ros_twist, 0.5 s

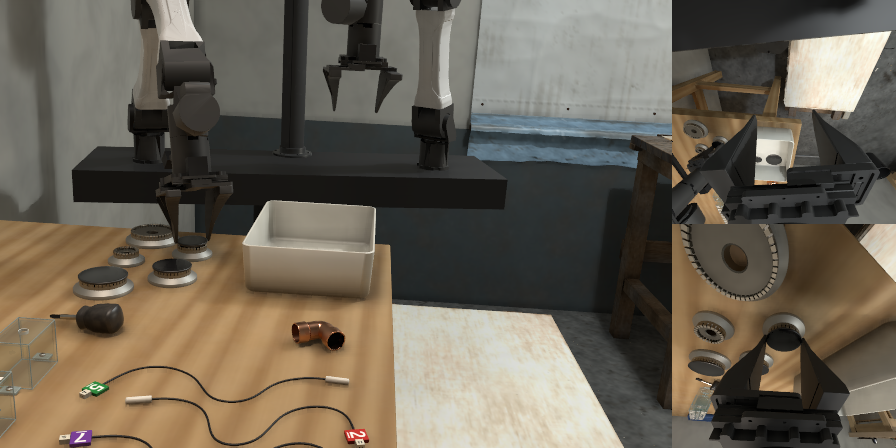R 480 -181 32, 29 10 -95, -28 96 1, 47. L 252 97 210, 2 -1 -100, -2 100 -2, 75. Camera 1573 -88 384, -95 11 -29, 11 99 5

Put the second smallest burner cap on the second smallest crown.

right_twist: {linear: {x: 0.003, y: -0.001, z: -0.006}, angular: {x: 0.00, y: -0.01, z: 0.00}}
right_gripper: {position: 0.057}
left_twist: {linear: {x: 0.000, y: 0.000, z: 0.000}, angular: {x: 0.00, y: 0.00, z: 0.00}}
left_gripper: {position: 0.075}
